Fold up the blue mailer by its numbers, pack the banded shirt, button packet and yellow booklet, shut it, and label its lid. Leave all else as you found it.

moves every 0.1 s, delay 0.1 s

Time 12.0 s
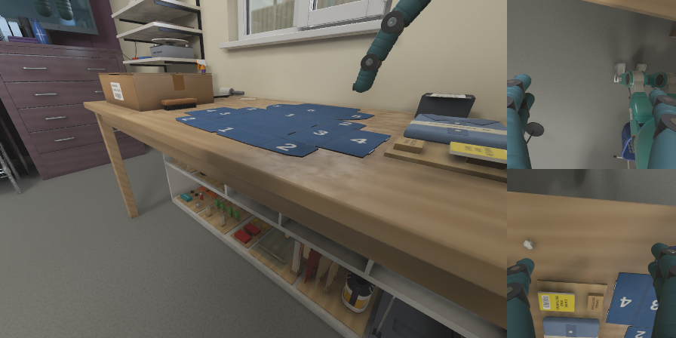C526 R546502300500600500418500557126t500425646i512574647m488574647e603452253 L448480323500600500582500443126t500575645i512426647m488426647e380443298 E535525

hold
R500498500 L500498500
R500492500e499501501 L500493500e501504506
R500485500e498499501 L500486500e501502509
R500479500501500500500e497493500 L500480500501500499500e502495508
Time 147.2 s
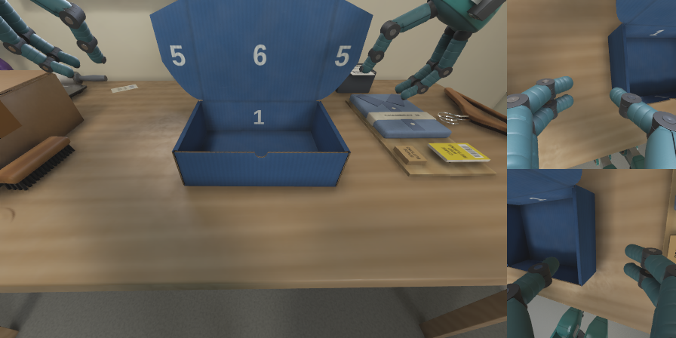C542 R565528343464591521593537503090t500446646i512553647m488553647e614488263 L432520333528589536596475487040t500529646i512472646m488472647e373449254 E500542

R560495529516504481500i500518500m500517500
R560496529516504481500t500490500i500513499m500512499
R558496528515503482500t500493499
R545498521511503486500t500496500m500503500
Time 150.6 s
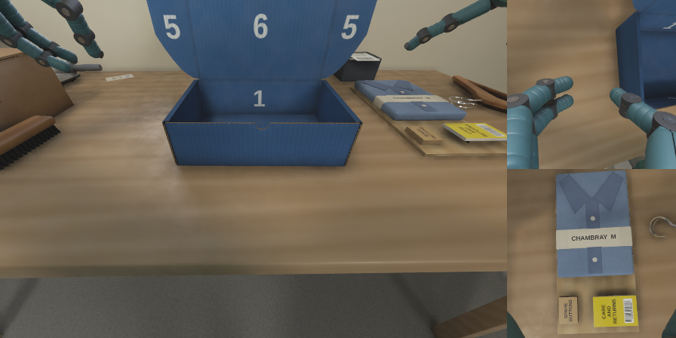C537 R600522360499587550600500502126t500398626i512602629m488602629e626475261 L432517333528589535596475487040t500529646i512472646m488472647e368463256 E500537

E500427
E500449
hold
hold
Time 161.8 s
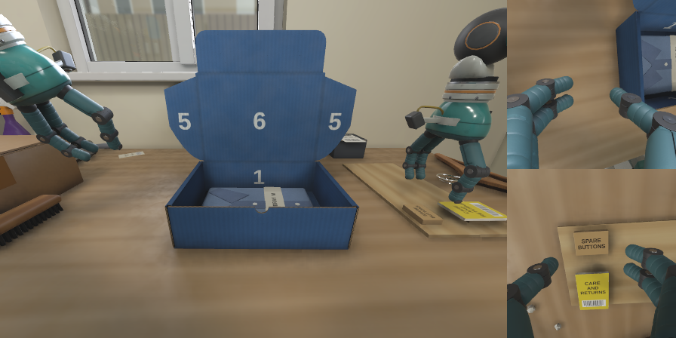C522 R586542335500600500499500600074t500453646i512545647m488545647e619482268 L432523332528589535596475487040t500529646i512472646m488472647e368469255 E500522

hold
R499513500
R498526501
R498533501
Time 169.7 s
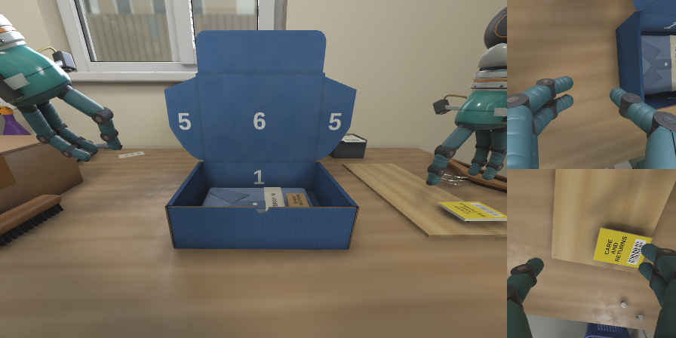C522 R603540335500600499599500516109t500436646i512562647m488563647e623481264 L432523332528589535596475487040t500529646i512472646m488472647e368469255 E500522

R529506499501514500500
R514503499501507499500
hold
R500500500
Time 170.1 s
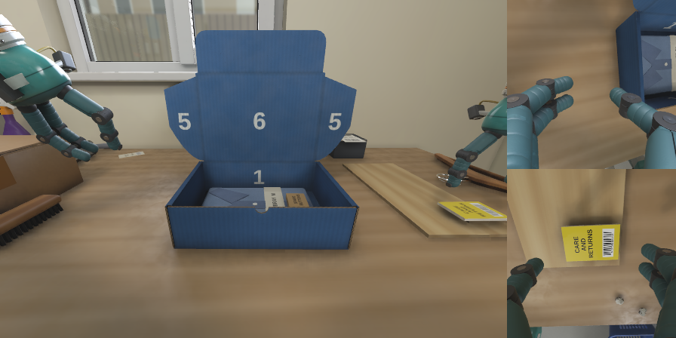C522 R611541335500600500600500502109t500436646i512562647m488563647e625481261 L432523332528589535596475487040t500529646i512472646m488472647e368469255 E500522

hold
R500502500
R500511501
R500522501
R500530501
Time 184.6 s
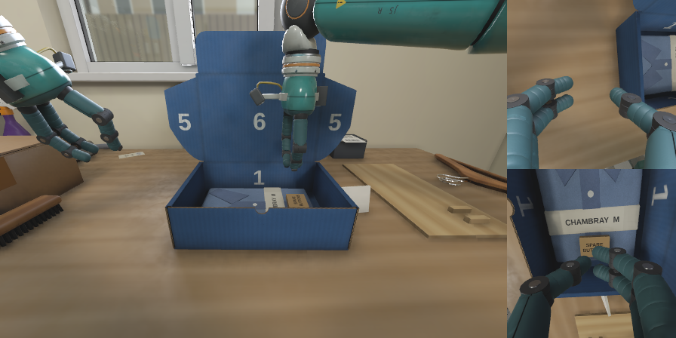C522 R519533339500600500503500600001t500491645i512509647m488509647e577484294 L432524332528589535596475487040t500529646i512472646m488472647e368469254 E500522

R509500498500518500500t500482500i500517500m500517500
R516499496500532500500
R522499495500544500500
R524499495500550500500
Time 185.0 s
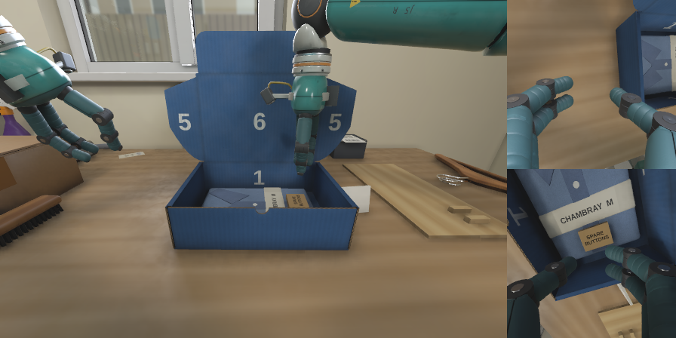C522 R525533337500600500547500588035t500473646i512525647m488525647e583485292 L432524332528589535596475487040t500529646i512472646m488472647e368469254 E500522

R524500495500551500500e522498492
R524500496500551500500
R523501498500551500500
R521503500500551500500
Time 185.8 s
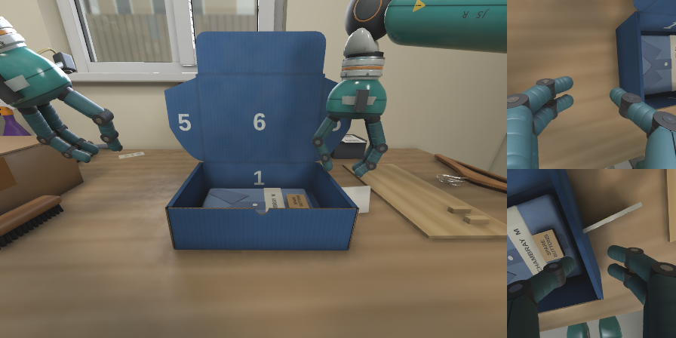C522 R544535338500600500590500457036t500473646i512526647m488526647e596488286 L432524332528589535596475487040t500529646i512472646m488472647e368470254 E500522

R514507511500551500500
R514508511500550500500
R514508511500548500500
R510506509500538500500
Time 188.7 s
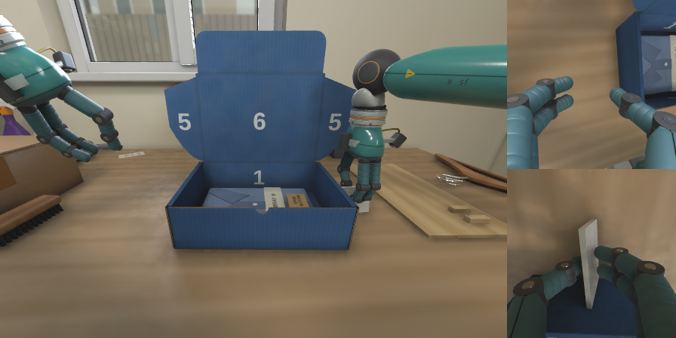C522 R552554343500600500513500401007t500487646i512510647m488512647e595497283 L432524332528589535596475487040t500529646i512472646m488472647e368469254 E500522

Rt500501500i500499499m500494500
Rt500503499i500496498m500497499
Rt500509496i500492496m500494497
Rt500515493i500488495m500491495
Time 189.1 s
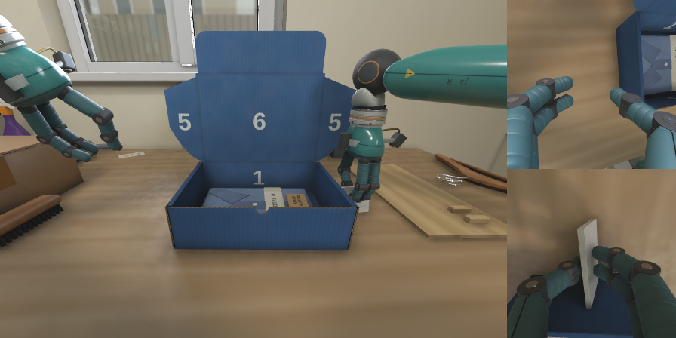C522 R552554343500600500513500401003t500488646i512508647m488508647e595497283 L432524332528589535596475487040t500529646i512472646m488472647e368469255 E500522

Rt500516492i500487494m500489494
hold
Ri500487494
Rt500514494m500488495
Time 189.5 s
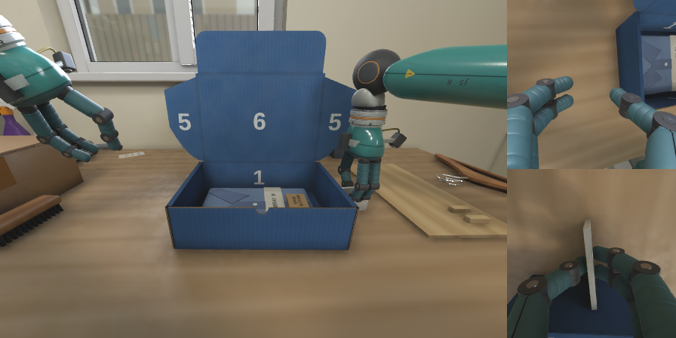C522 R552554343500600500513500401001t500490645i512507647m488508646e595497283 L432524332528589535596475487040t500529646i512472646m488472647e368469255 E500522

hold
hold
R501495499
R502489499
R504479499501499501500
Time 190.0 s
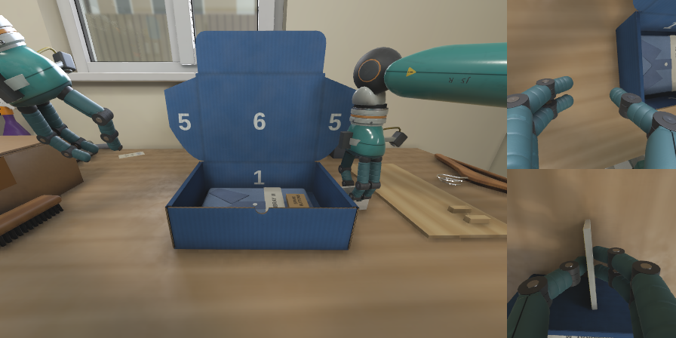C522 R552551343500600500513500401001t500490645i512507647m488508647e596497283 L432524332528589535596475487040t500529646i512472646m488472647e368469254 E500522

R506470498502497502500
R506460495502495503500
R504455492503493504500
R499457491505490505500
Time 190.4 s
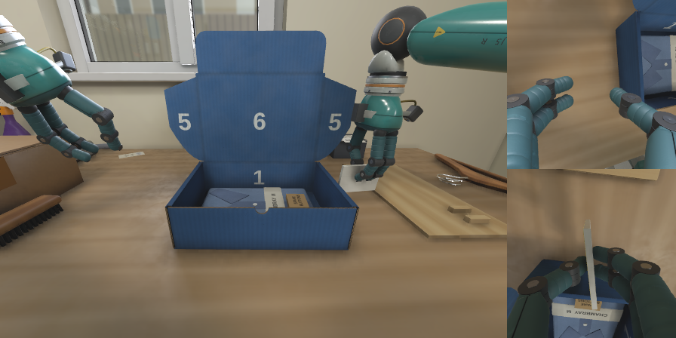C522 R555535341496600503520504402001t500490645i512507647m488508647e602490281 L432524332528589535596475487040t500529646i512472646m488472647e368469254 E500522

R491463491506487507500
R476477491509481511500e508503493
R462491492511476514500
R454499493513473515500
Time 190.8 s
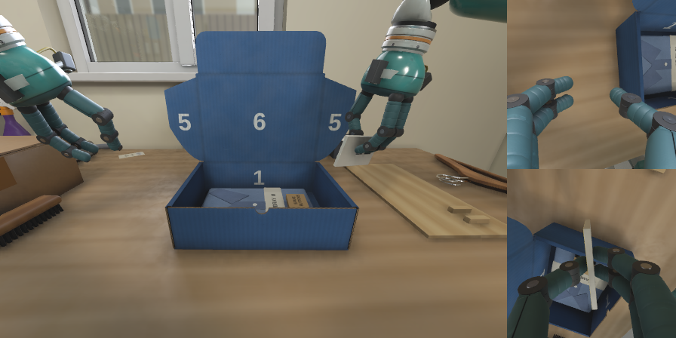C522 R544525337478597513544522413001t500490645i512507647m488508647e606490278 L432524332528589535596475487040t500529646i512472646m488472647e368469254 E500522

R451501494514473516500
R451505495513473516500
R451507497513473515500
R452510499513473515500
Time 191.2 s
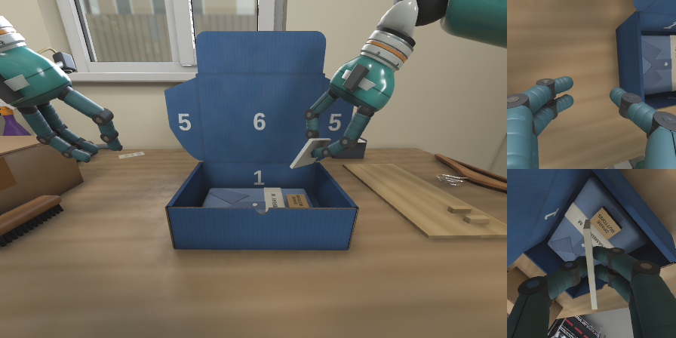C522 R522526335451585517566550443001t500490645i512507647m488508647e603499277 L432524332528589535596475487040t500529646i512472646m488472647e368469254 E500522

R452514500513474515500
R452516501513475514500
R453517502512476514500
R458519502510479512500
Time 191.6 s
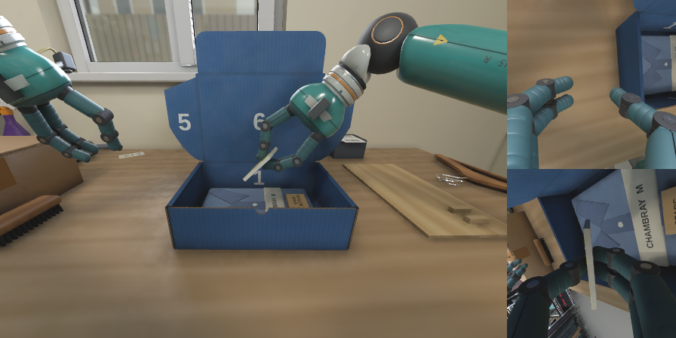C522 R501532336428569508567572481001t500490645i512507647m488508647e592509278 L432524332528589535596475487040t500529646i512472646m488472647e368469254 E500522

R465523502509483509500
R475527502506490506500
R484530502503496503500
R491528501
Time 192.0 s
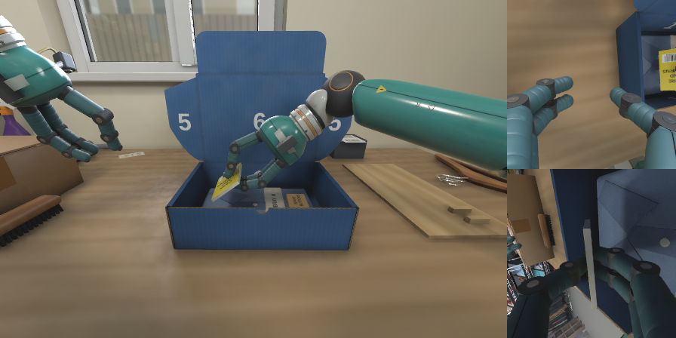C522 R489543336421561501561579498001t500490645i512507647m488508647e581516278 L432524332528589535596475487040t500529646i512472646m488472647e368469254 E500522

R496523500
R499515500
R500508500
R500504500
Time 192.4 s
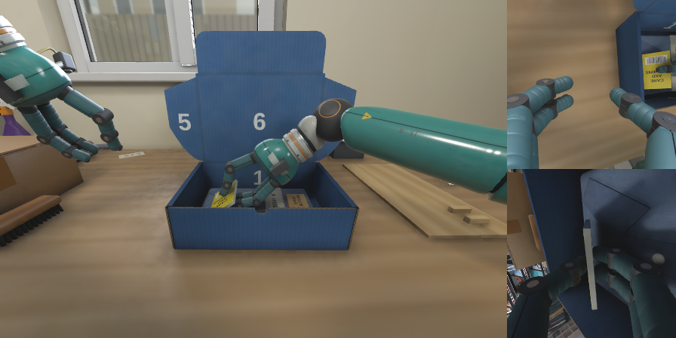C522 R487550336421561502561579499001t500490645i512507647m488508647e579518277 L432524332528589535596475487040t500529646i512472646m488472647e368469254 E500522

hold
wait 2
Rt500507497i500493497m500493497
Rt500500501i500499500m500499500
Rt500499500i500502500m500502500
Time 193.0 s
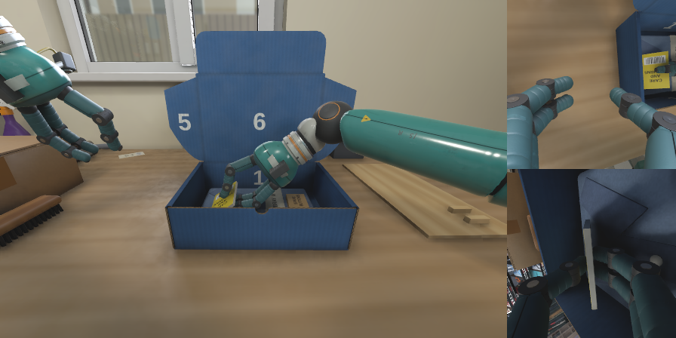C522 R487551336421562502562579499001t500490645i512508647m488508647e579518277 L432524332528589535596475487040t500529646i512472646m488472647e368469254 E500522

Rt500498500i500503500m500503500
Rt500497499i500504499m500504499
Rt500492499i500508499m500507499
Rt500494500m500506500
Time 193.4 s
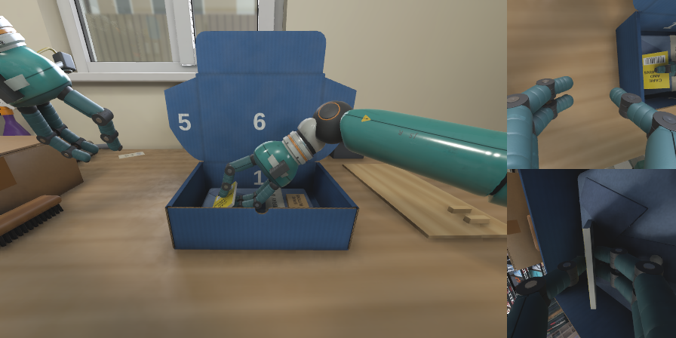C522 R487551336421562502562579499008t500486645i512512647m488512647e579518277 L432524332528589535596475487040t500529646i512472646m488472647e368469254 E500522

hold
hold
hold
hold
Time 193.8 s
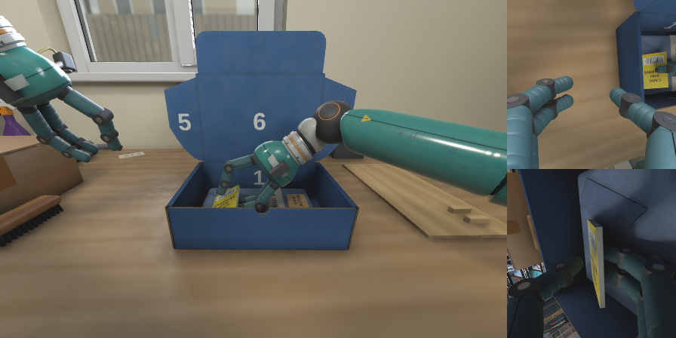C522 R488551336421562502562579499019t500481645i512518646m488517647e579518277 L432524332528589535596475487040t500529646i512472646m488472647e368469254 E500522

hold
R501501500
R502500500
R505500500
R509499500
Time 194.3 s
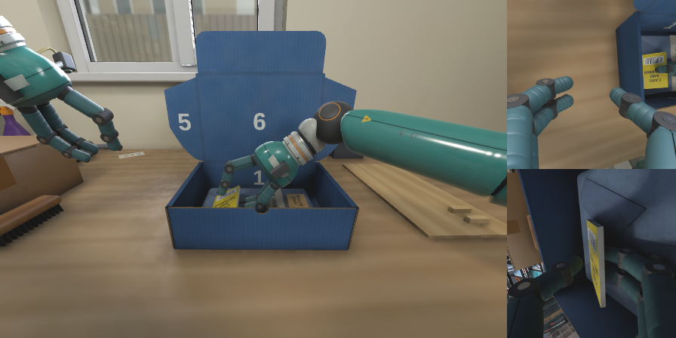C522 R488551336421562502562579499019t500481645i512518646m488517647e580518277 L432524332528589535596475487040t500529646i512472646m488472647e368469254 E500522

R512499500
R513499500
R512499500
R512497500e506502496
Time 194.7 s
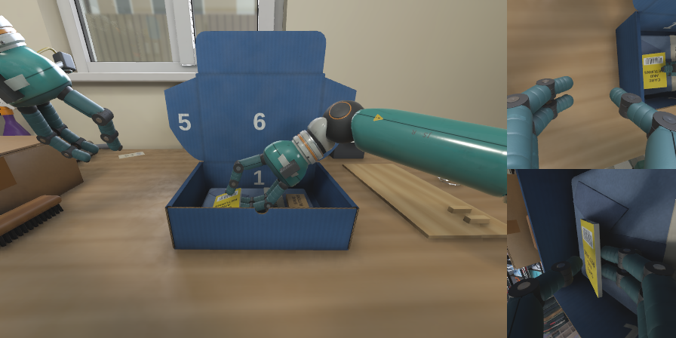C522 R493550336421562502562579498019t500481645i512518646m488517647e584518275 L432524332528589535596475487040t500529646i512472646m488472647e368469254 E500522

R513493500
R512487499
R509485500
hold
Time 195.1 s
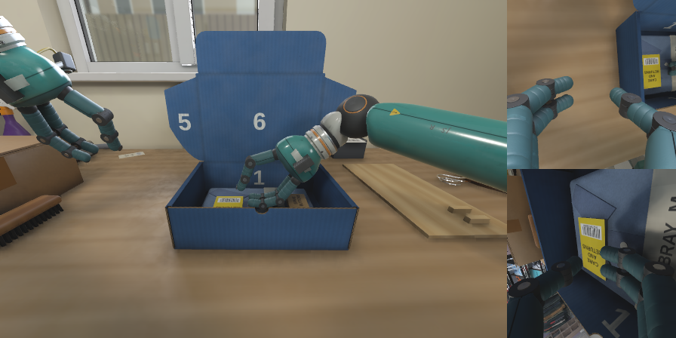C522 R498546336421562502562579499019t500481645i512518646m488517647e587517275 L432524332528589535596475487040t500529646i512472646m488472647e368469254 E500522

hold
hold
hold
R500492500 L501498503502505500500t500496500i500504500m500504500
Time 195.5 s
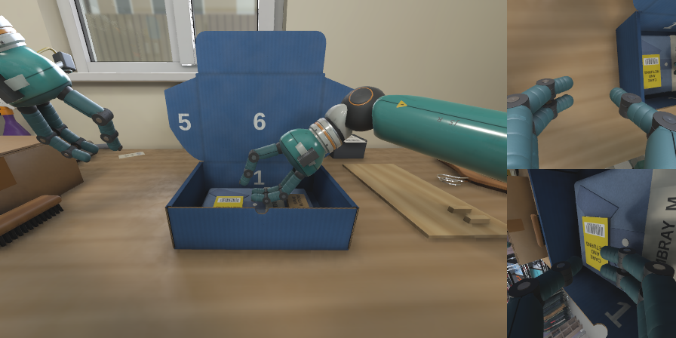C522 R499545336421562502562579499019t500481645i512518646m488517647e587517275 L432524332528589535596475487040t500529646i512472646m488472647e368469254 E500522

R504482499500499500500t500496500i500504500m500505500 L502495507505511499500t500493498i500505499m500505499
R519472498502498500500t500493500i500506500m500507500 L503491512509519498500t500497500i500503500m500503500
R536466499506496499500 L504488515511526498500t500493498i500505499m500505499
R549467504516489497500t500497500m500503500 L505487517513528498500t500486495i500511497m500511497
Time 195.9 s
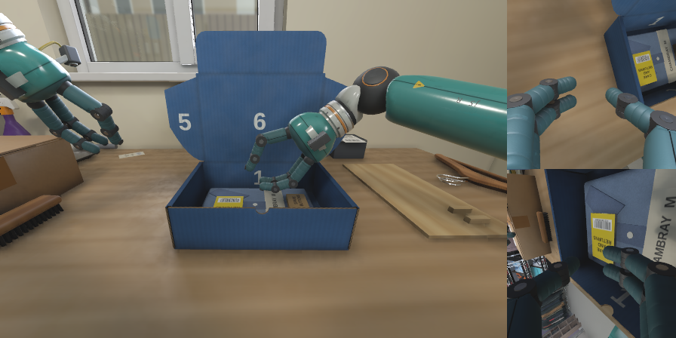C522 R507534336422562502562578504030t500476645i512522646m488523647e594512275 L433520337540585536588476459030t500524645i512476646m488476646e368471255 E500522

R554471510526481494500 L505487519513529498500t500502501i500500501m500499501
R556473514531477493500 L504487519513529498500
R557474516532476493500 L505486519514529498500i500494502m500494502
R557475515533475493500 L505487519514529498500
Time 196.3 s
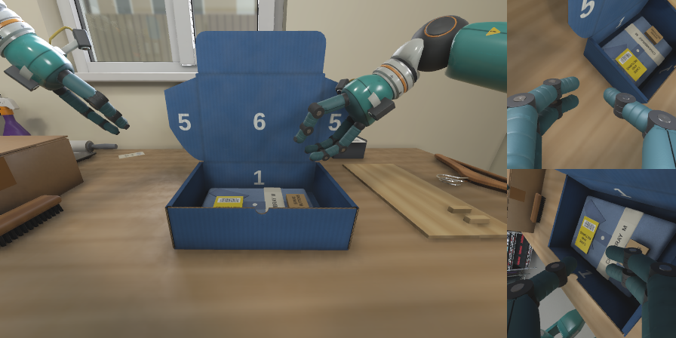C522 R532522341427568507560559554032t500475645i512524646m488524647e606502273 L436514345557576530561486422031t500525645i512477647m488476647e372476260 E500522

R557474515534475493500 L505487519513529498500t500501500
R557474515534475493500 L506489521512526499500
R554475516533476493500 L507492524510522499500
R541482524527481494500 L508497528507515499500
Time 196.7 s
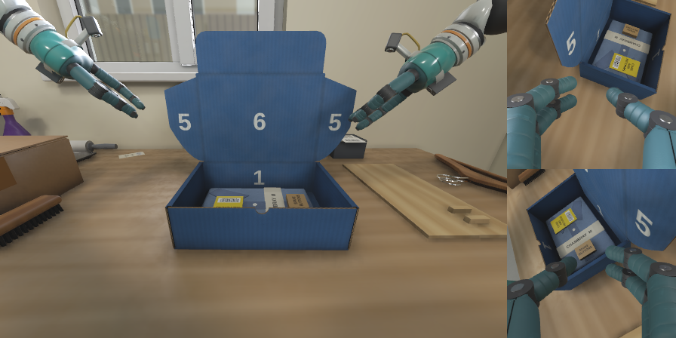C522 R556511348430570516536515592032t500475645i512524646m488524647e613494270 L439509354568571518526499404032t500525645i512476647m488476647e382481272 E500522

R525490533519486496500 L508502531504507500500
R509498533510492498500 L507504527
R499502527 L504503518
R496503515 L502501509500500500500
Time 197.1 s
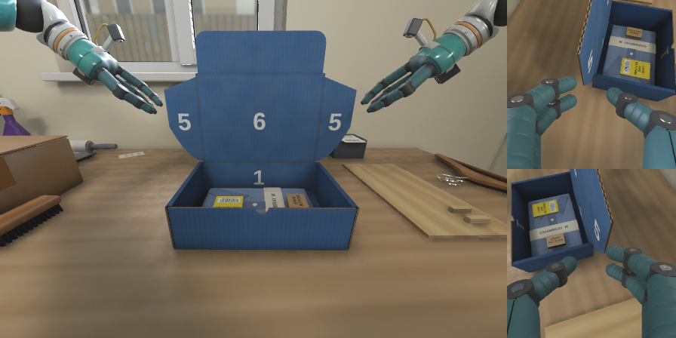C522 R563509361430569518524498597032t500475645i512524646m488524647e606488279 L442510364570570516520503402032t500525645i512476647m488476647e393480282 E500522

hold
hold
hold
hold
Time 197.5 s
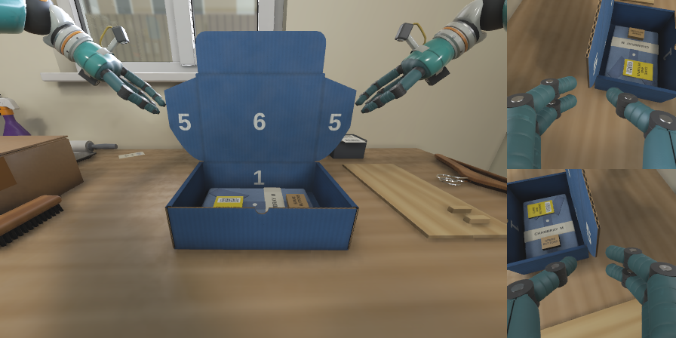C522 R562509363431570519524497597032t500475645i512524646m488524647e605488280 L442510365570570516520502402032t500525645i512476647m488476647e394480283 E500522

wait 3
L500499501
hold
L500500500
hold
R497503501 L503503501
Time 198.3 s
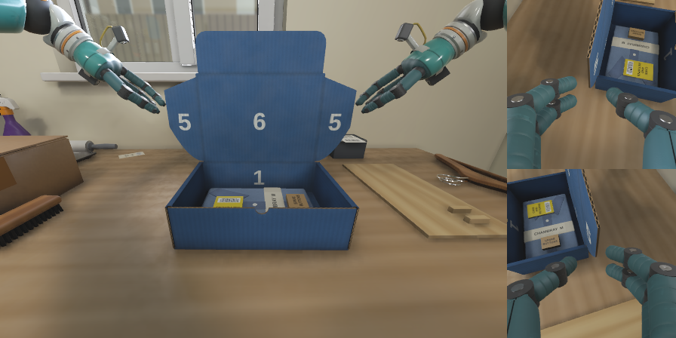C522 R562509363431570519524497597032t500475645i512524646m488524647e605488280 L442510365570570516520502402032t500525645i512476647m488476647e394480283 E500522

R492508503 L509508502
R485516505t500502500i500499500m500498500 L517516504t500498499i500502499m500502499
R478522507t500509498i500494499m500493498 L523523506t500491498i500507498m500507498
R479521507t500503499i500498499m500497499 L523523506t500497499i500503499m500503499
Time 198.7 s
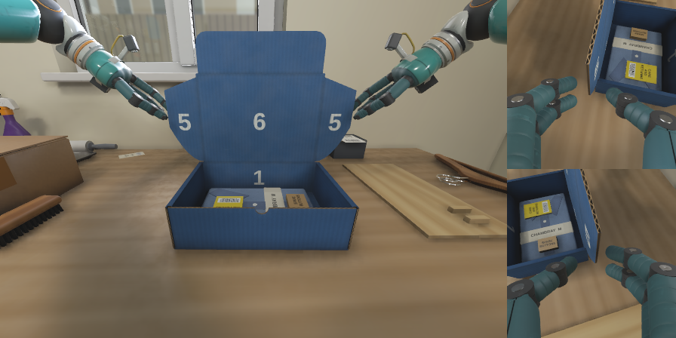C522 R556516364431570519524498597027t500478645i512522646m488522646e602491281 L448516367570570516520502402027t500523645i512478646m488478646e398483285 E500522

R485514505t500509497i500493498m500492498 L516516504t500491497i500507498m500507498
R492507502t500498501i500501501m500501501 L508508502t500500501i500500501m500500501
R497503500m500502501 L503503501t500494499i500504499m500504499
Rt500495502 Lt500505502i500497501m500497501
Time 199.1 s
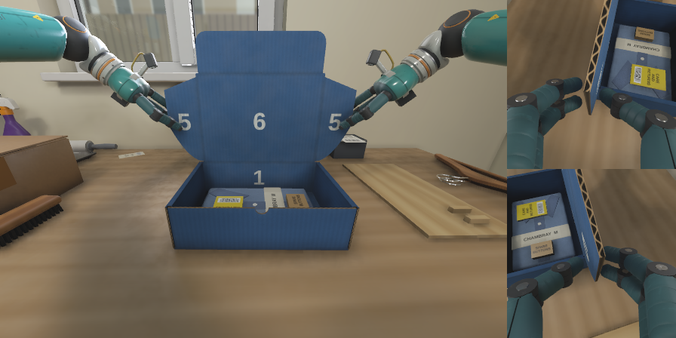C522 R552520366431570519524497597022t500480645i512520646m488519646e599493282 L453521368570570516520502402019t500517644i512482645m488482646e401485286 E500522

Li500497501m500497501
Rt500504500i500495500m500496500 Lt500499501i500502501m500502501
Lt500497501i500503501m500503501
Rt500505500i500495500m500495500 Li500504500m500504500
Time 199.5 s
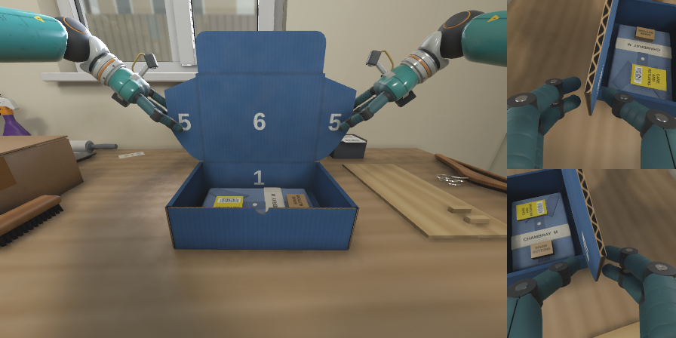C522 R552520366431569519524497597019t500481645i512518647m488518646e599493282 L453521368570570516520503402019t500518645i512482646m488482646e401485286 E500522

Rt500505500i500495500m500495500 Lt500496500i500505500m500505500
Rt500504500i500495500m500495500 Lt500495500i500505500m500505500
Rt500505500i500495500m500495500 Lt500495500i500505500m500505500
Rt500505500i500495500m500495500 Lt500495500i500505500m500505500
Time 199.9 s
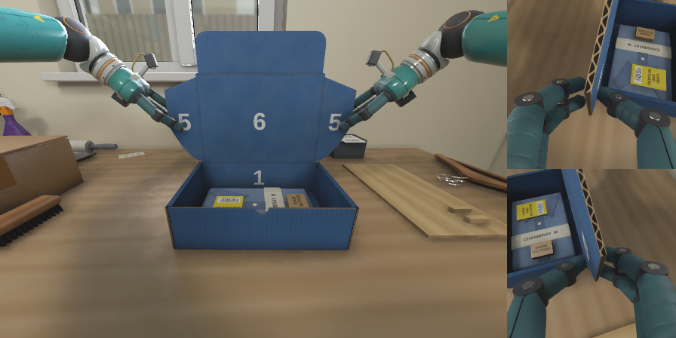C522 R552520366431569519524497597008t500487645i512512647m488512647e599493282 L453521368570570516520502402009t500514646i512487647m488487647e401485286 E500522

Rt500505500i500495500m500495500 Lt500501500i500505500m500505500
Rt500505500i500495500m500495500 L500500500i500505500m500505500
Rt500499500i500495500m500499500 Li500505500m500505500
Rt500507496i500495497m500494497 Lt500497499i500501499m500501499
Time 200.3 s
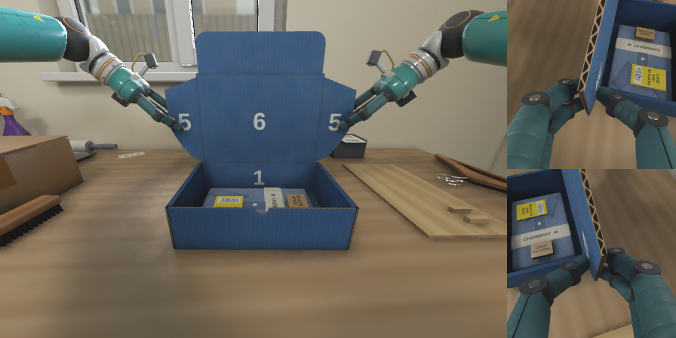C522 R552520366431569519524497597001t500490646i512507647m488509647e599493282 L453521368570570516520503402004t500514646i512493647m488493647e401485286 E500522

Rt500515492i500490495m500488494 Lt500489496i500505497m500505497
Rt500521489i500487493m500484492 Lt500482492i500510494m500511494
Lt500479490i500513494m500515493
Ri500487493 Li500513494m500516492
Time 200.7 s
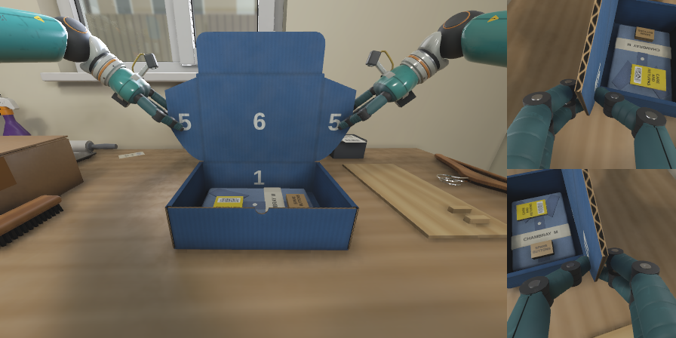C522 R552520366431570519524497597000t500492644i512506646m488508646e599493282 L453521368570570516520502402000t500509644i512495645m488494646e401485286 E500522

Rm500484492 Lt500482491
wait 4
R501499500
hold
hold
R500499494499501500500t500524485i500482490m500479489 L500500493499498500500t500476486i500518490m500520489
R499499487499504500500t500526484i500480489m500478488e511511488 L500500487499495500500t500475485i500519490m500522488
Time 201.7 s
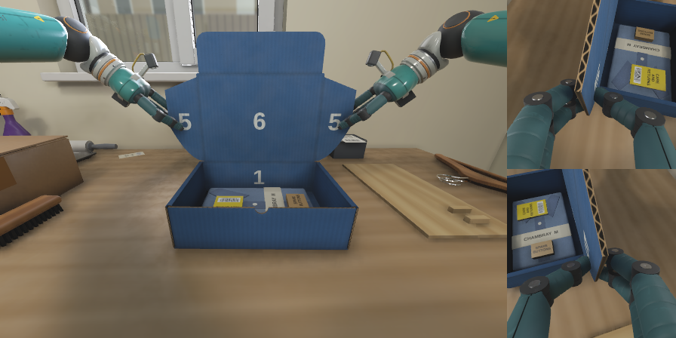C522 R552520365431570519524498597000t500493644i512506646m488508646e600493281 L453521367570570516521502402000t500509644i512496645m488494646e399486285 E500522

R497500484498513500500m500477488e520518478 L502500484498487500500t500474484i500520489
R495500484498523500500 L505500483498477499500
R493500484498527501500 L507500483498473499500
R489500484499528502500e517515475 L510500483498473499500
